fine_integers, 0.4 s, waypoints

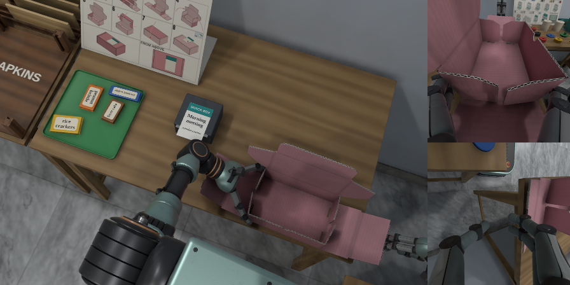R 419 -302 36, -2 48 -87, -4 87 48, 32, tips 0 -25 145, 12 24 147, -12 24 147. L 407 99 38, 3 -88 -47, -100 -3 0, 126, tips 0 88 137, 12 -83 141, -12 -80 143. Base. Camera 59 91 1279, 33 15 -93, 41 -91 0
41924,-30207,3572,629,-30309,-7834,3191,0,-2508,14539,1151,2392,14685,-1151,2393,14684,40662,9924,3840,15934,-15388,9500,12610,0,8783,13741,1152,-8258,14149,-1151,-7986,14324,0,0,0

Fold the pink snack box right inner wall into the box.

41903,-28090,2986,515,-29980,-9210,2868,0,-2620,14496,1152,2509,14643,-1151,2510,14642,40664,9915,3818,15913,-15394,9520,12610,0,8554,13877,1151,-7952,14309,-1151,-7921,14296,1,-9,2
